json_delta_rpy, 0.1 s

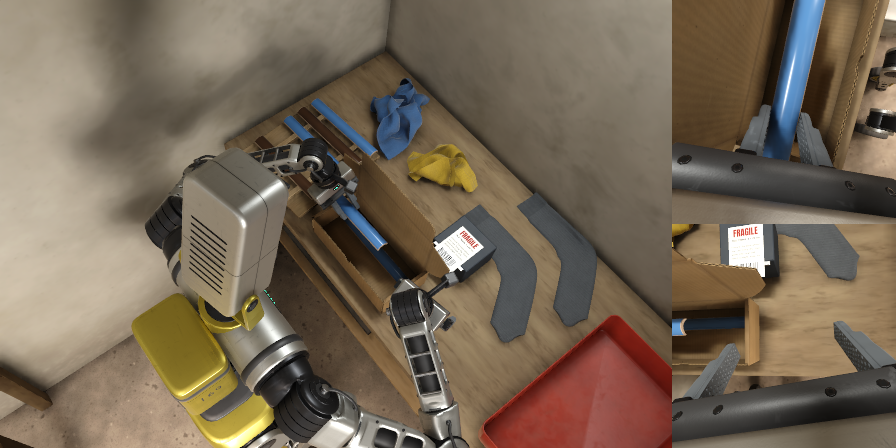R 413 -167 200, 49 9 -87, 18 -98 0, 110. L 445 158 119, 22 -39 -89, -97 -2 -23, 31. Base. Camera -59 -423 1493, 29 36 -88, 80 -60 1

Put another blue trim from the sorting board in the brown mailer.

{"left": {"position": {"x": 0.3, "y": -21.7, "z": -0.1}, "rotation": {"roll": -0.2, "pitch": 0.1, "yaw": -0.4}, "grip": 0.00}}
